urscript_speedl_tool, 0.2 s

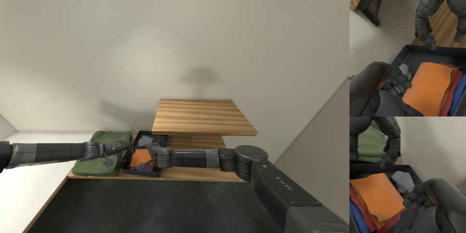R -122 578 411, -11 97 20, -49 -23 84, 38, tips 15 20 124, 21 73 125, 4 73 125, -13 74 122, -28 76 110. L -267 580 421, 11 98 15, -59 19 -79, 45, tips 15 -17 124, 21 -77 126, 4 -77 126, -13 -78 121, -27 -79 109. Base. Head 0 35. Camera 707, 0 58 81, 100 0 0

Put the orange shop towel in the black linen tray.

speedl(in_tool([-0.034, -0.050, -0.086, -0.13, 0.03, 0.01]), a=5) # right
rq_move(154) # right
set_thumb([0.000, 0.000, 0.000]) # right
set_index([0.000, 0.000, 0.000]) # right
set_middle([0.000, 0.000, 0.000]) # right
set_ring([0.000, 0.000, 0.000]) # right
set_little([0.000, 0.000, 0.000]) # right
speedl(in_tool([0.005, 0.030, -0.089, 0.08, -0.01, -0.01]), a=5) # left
rq_move(135) # left
set_thumb([0.000, 0.000, 0.000]) # left
set_index([0.000, 0.000, 0.000]) # left
set_middle([0.000, 0.000, 0.000]) # left
set_ring([0.000, 0.000, 0.000]) # left
set_little([0.000, 0.000, 0.000]) # left
set_base([0.000, 0.000, 0.00])
set_head([0.00, 0.00])
